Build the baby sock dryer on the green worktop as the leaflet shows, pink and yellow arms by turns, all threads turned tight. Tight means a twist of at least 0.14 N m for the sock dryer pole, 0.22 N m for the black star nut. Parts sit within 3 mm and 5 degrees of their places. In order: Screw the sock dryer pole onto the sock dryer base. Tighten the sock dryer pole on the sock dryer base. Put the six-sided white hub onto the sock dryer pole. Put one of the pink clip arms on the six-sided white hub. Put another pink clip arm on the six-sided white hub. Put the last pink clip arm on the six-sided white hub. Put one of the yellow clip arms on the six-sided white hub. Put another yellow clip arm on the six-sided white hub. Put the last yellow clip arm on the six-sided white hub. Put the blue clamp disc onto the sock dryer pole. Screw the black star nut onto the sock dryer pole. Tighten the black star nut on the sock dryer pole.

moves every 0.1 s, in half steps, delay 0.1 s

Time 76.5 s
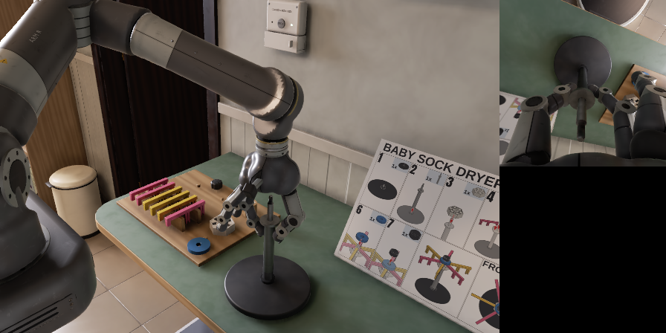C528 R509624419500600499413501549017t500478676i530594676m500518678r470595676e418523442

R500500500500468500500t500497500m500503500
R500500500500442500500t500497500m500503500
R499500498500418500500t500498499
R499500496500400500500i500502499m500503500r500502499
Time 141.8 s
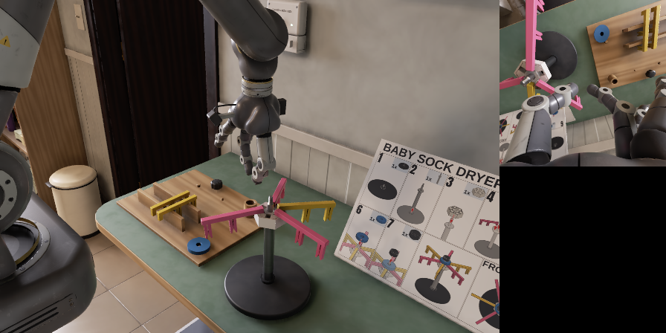C528 R499604445497600506456494590015t500480676i530624657m500518678r470621661e446472387

R412554564501482502500
R412556564502482499500r500502498
R412558562502482499500r500504496
R414558562502484501500
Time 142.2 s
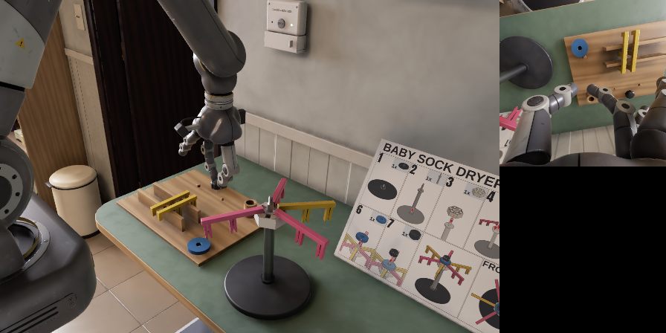C528 R476617462496600505443494582015t500480676i530624657m500518678r470622660e443478401

R419558560502486501500
R425556557502486499500
R436546547502488499500
R450536535502492499500
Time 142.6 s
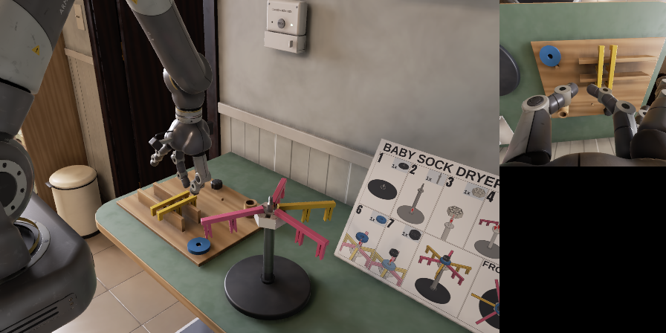C528 R459630475495600504434494575015t500480676i530624657m500518678r470622659e439486413

R467524524502494499500
R479516514
hold
R498500501501500502500
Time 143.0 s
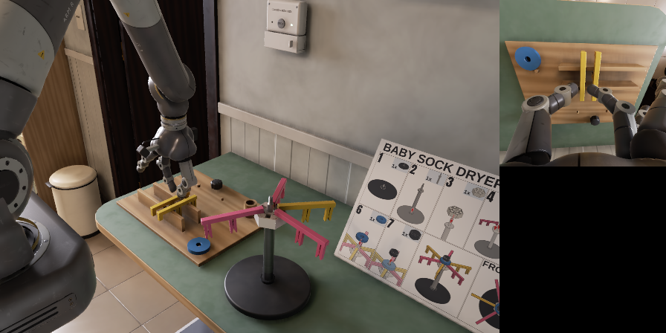C528 R452635479496600505431494572015t500480676i530624657m500518678r470622659e438489417

hold
hold
hold
R502520499500498500500
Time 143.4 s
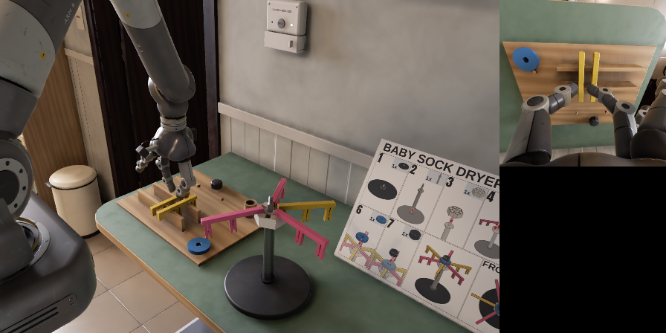C528 R452635479495600505431493572015t500480676i530624657m500518678r470622659e438489416

R504540499
R504542499500498500500e502524522
R503532497
R504522493
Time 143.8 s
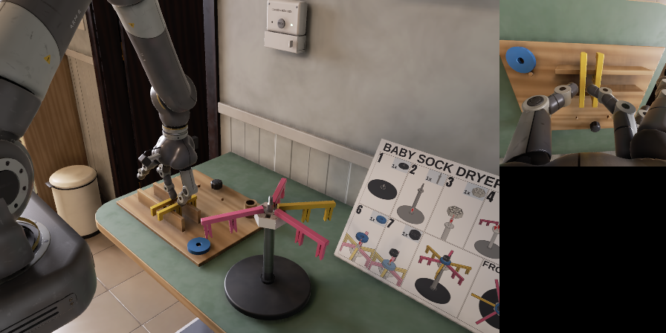C528 R452643479495600504430493571015t500480676i530624657m500518678r470622659e439494421

R508518492
R507510494
hold
hold
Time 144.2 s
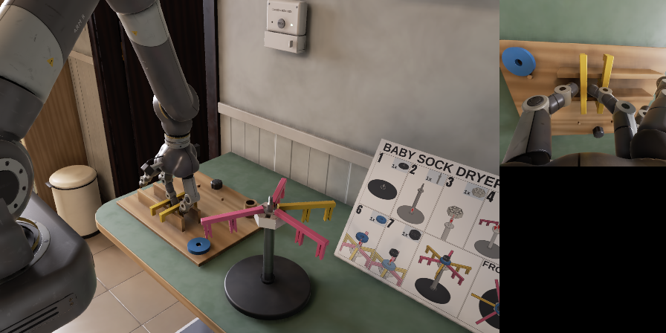C528 R454646478495600505430493571015t500480676i530624657m500518678r470622659e441495421

R499500498
Rt500504500m500495500r500503497
Rt500505500
Rt500505500m500494500
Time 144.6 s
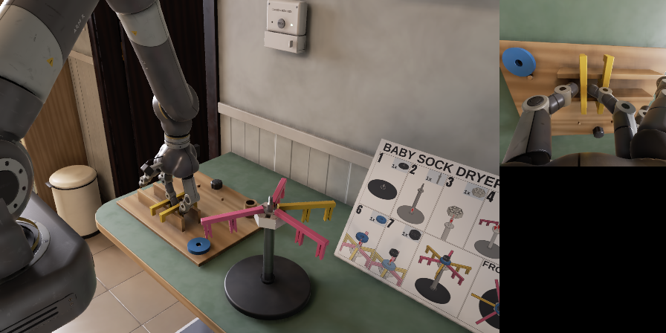C528 R453646478495600505430493571012t500481676i530624657m500516678r470622660e441495421

Rt500501500m500498499r500503497
Rt500505498i500499502m500491496r500502498
Rt500509495i500496504m500483492r500498502
Rt500513494i500493506m500479490r500494504
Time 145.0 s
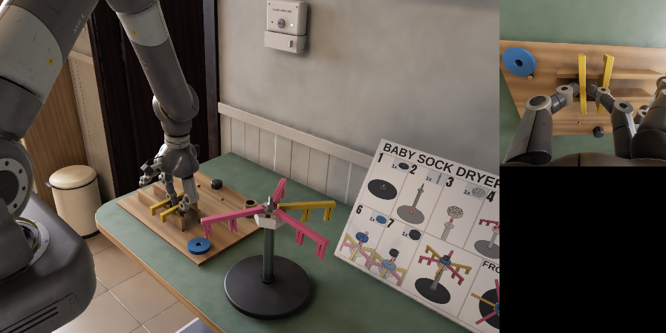C528 R453646478495600505430493571008t500483676i530624657m500514678r470620661e441495421

Ri500493506r500492506
Ri500492506r500492506
R500496500i500492506r500496503
R500472500i500492506
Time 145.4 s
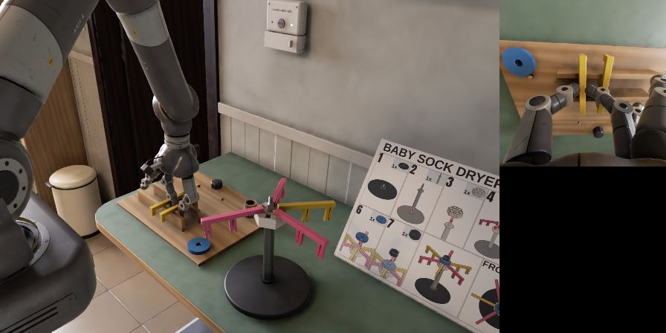C528 R453646478495600505430493571006t500483675i530617663m500513678r470609669e441495421

R501444498500504500500i500492505
R509414487500522500500i500492505r500499500
R517394472500542500500i500492505r500499500
R529392455500560500500i500492505
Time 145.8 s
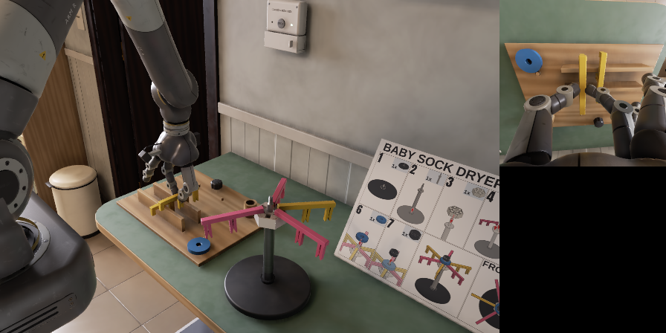C528 R454634477495600506436493576006t500483675i530607670m500513678r470608670e438487415

R538400437498574501500i500493504r500496502
R548410426498582501500i500496502r500493504
R554422418498586501500
R558432411498588501500i500498500r500494503
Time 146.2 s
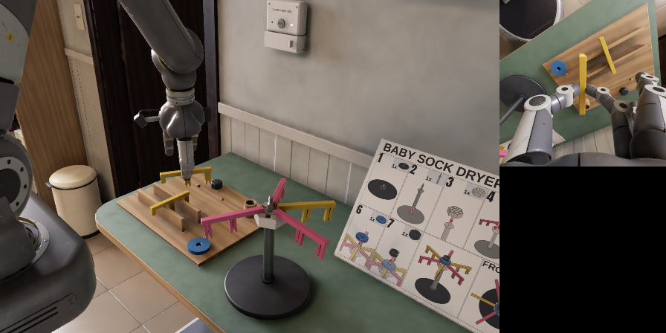C528 R463612464499600508484492598006t500483675i530599675m500513678r470604672e430473397

R559438408498590501500
R563444405498594501500i500497501r500497501
R564452403498594501500i500497501r500497501
R567460400498592501500
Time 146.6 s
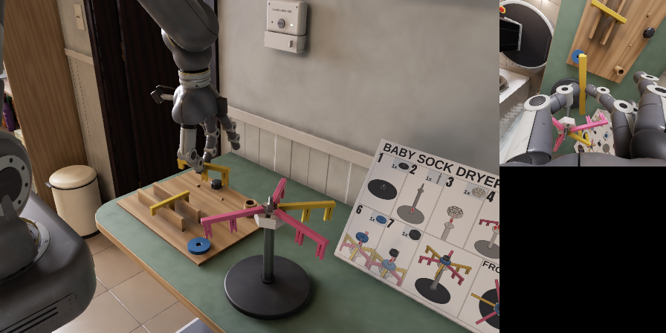C528 R476598444504600507551492586006t500483675i530597675m500513678r470598675e426465380

R569466398496592501500r500497501
R568474396496590501500
R568486396498586501500
R567504400498578499500
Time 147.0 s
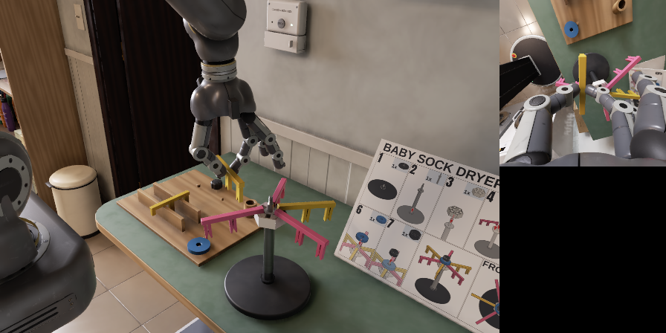C528 R492589419506600503597493525006t500483675i530594676m500513678r470595676e426462366

R563522407496570499500
R544544436498556499500e519510545
R525556464498540499500e520516557
R510548485498520499500
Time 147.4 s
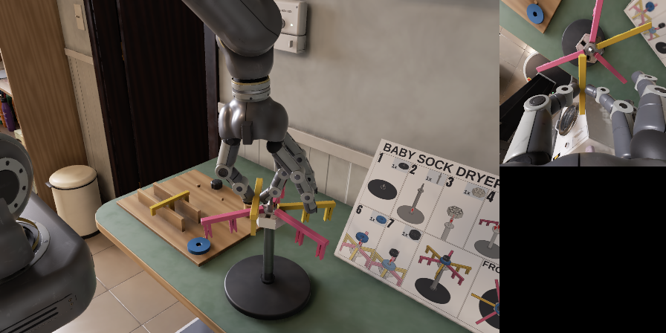C528 R503596402506600499597494477006t500483675i530594676m500513678r470594676e430464374

R505532495
R501516498
hold
hold
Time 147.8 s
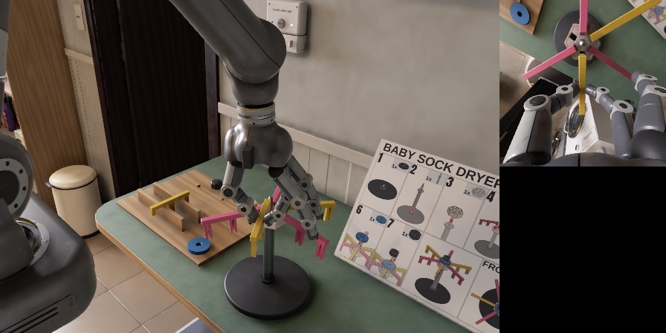C528 R504602400506600498596493471006t500483675i530594676m500513678r470594676e432465377

hold
Ri500506498r500506497
Ri500509496r500509496
Ri500509496r500509496
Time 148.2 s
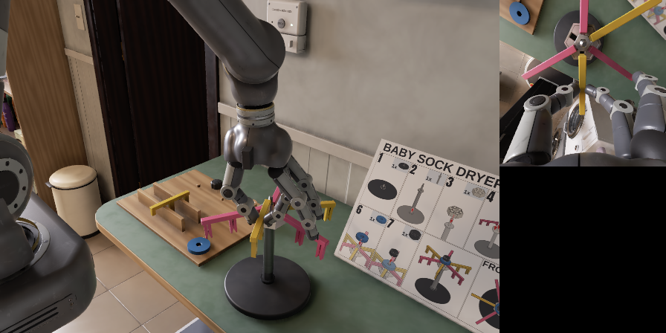C528 R504602400507600498596493472006t500483675i530599674m500513678r470599674e432465377

Ri500508495r500508495
Ri500508495r500508495
Ri500508495r500508495
Ri500508495r500508495
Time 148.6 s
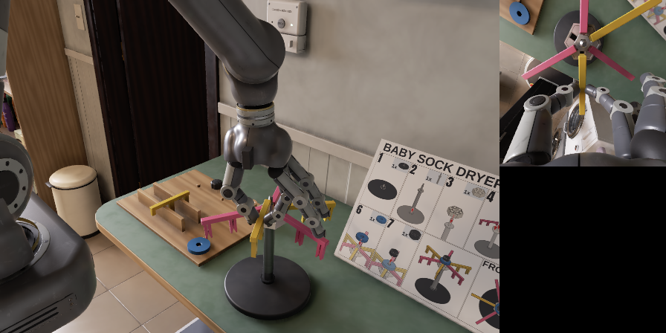C528 R504602400507600498596493472006t500483675i530607670m500513678r470607669e432465377

Ri500508494r500508494
hold
hold
R501506502500504500500
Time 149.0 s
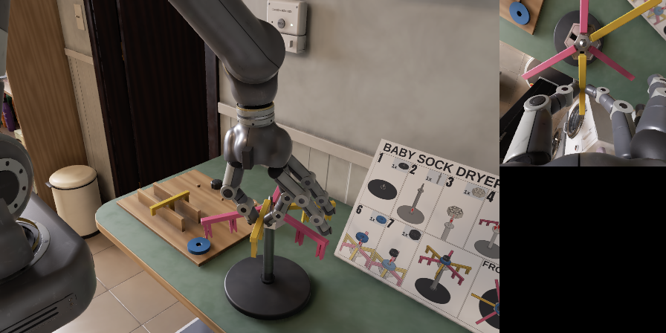C528 R504602400507600498596493472006t500483675i530616664m500513678r470616664e432465377

R501512504499508498500
hold
R498504501
hold
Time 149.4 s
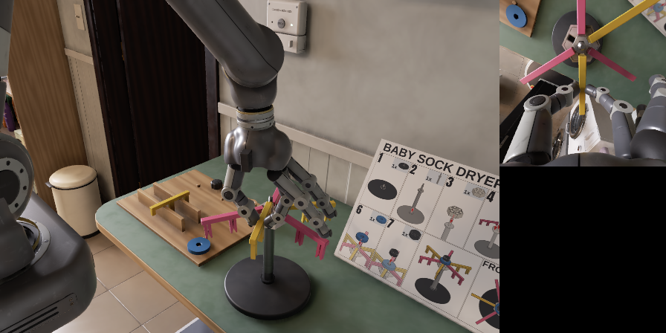C528 R504604401508600497595492468006t500483675i530617663m500513678r470617663e432466379

hold
hold
R500504500
R500508500
R500510500
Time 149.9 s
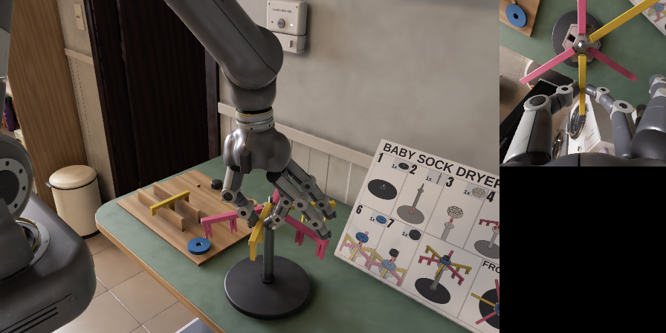C528 R504605401508600497595492468006t500483675i530617663m500513678r470617663e433466380

R500510500
R499512498
R499512498
R500510500
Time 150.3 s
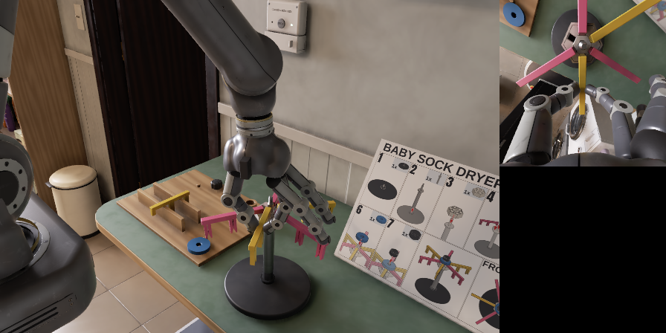C528 R504607401508600497595492468006t500483675i530617663m500513678r470617663e434467381

R500506500
R500504500
hold
hold
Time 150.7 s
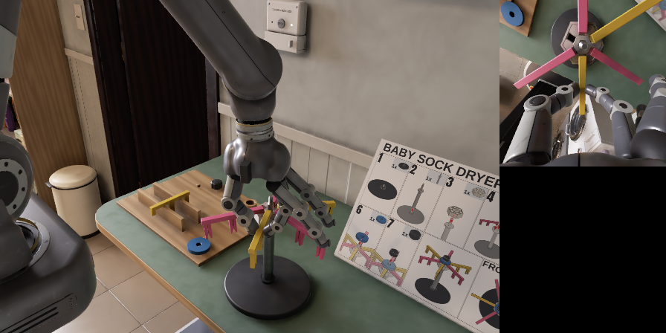C528 R504608401508600497595492468006t500483675i530617663m500513678r470617663e435467382

hold
Rt500506498i500502498m500490496r500502498
R500498500502502499500t500501500i500501500m500499500r500501500
Rt500498500i500500501m500501500r500500501
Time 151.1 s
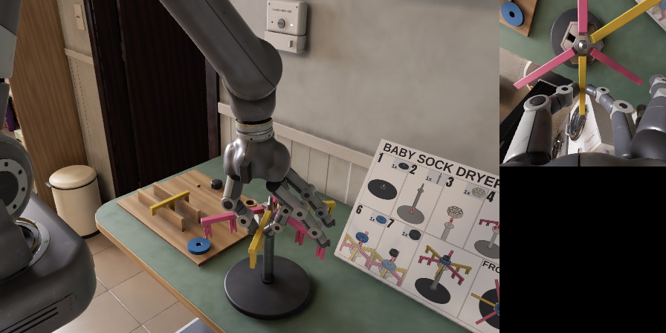C528 R504608401508600498594492468008t500483675i530618662m500514678r470618662e435467382

R500500500t500497500i500499501m500502500r500499501
Rt500496499m500503499
Rt500497500
Rt500498500i500501499m500504500r500501499
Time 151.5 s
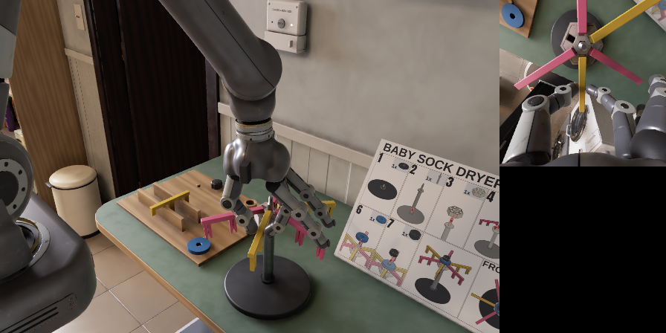C528 R504608401508600498594492467013t500480675i530616663m500516678r470616663e435467382

R500492500t500501500i500504497m500501500r500504497
R499468502500498500500i500506496r500506496
R488452516500486500500i500506495r500506496
R462460550500458500500t500500501i500504497r500504497
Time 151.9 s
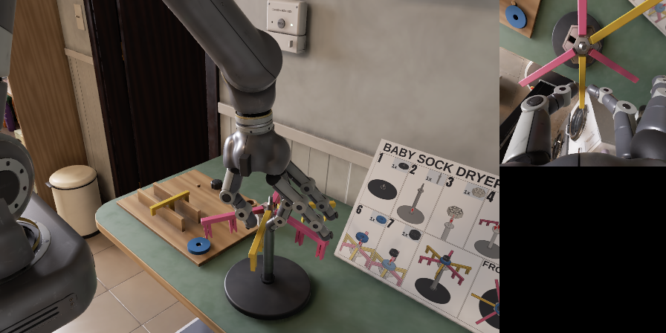C528 R503602402508600499596492472015t500480675i530623658m500518678r470623659e431465377

R441484585498434501500i500501499
R431510601498420501500i500504496r500501499
R429528603498414501500i500503497
R430536599501408502500
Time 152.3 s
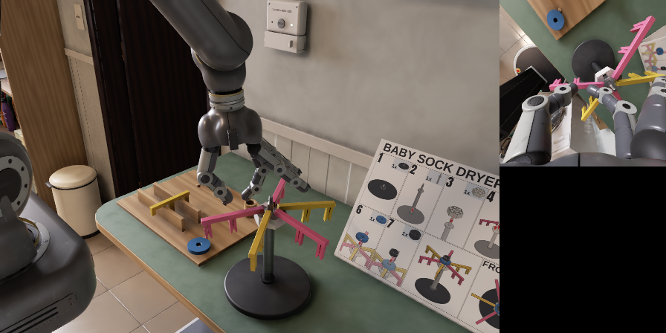C528 R491602420508600502597492521015t500480676i530623659m500518678r470624658e428464376

R432542596501406502500i500504497
R433546596501404502500r500502498
R434548598502402501500i500502498
R436550597502402501500
